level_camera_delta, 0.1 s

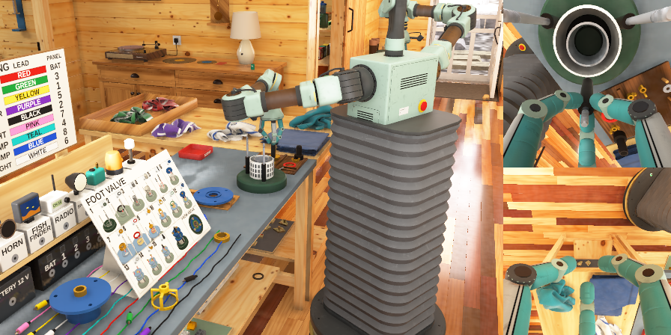R 660 431 2402, 0 100 0, -78 0 -62, 30, tips 0 -23 146, 20 12 147, -20 12 147. L 75 653 1965, 4 100 -2, -92 4 38, 11, tips 0 12 145, 12 -7 145, -13 -8 145. Base. Camera 1601, 0 36 93, 100 1 0

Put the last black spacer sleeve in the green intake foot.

R500500500500500500501t500500500i499499501m500499501 L500534500500500500489t500488494i481509488m519510489 B500500500
